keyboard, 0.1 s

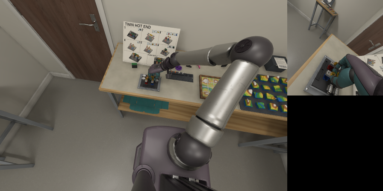R 67 706 510, -3 100 1, -98 -4 21, 4, tips 14 33 124, 16 59 126, 6 44 74, -10 41 66, -21 39 59. Base. Camera 791, 0 88 47, 100 0 0

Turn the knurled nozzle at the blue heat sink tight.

> z6 thumb -1 -2 0 index 0 1 0
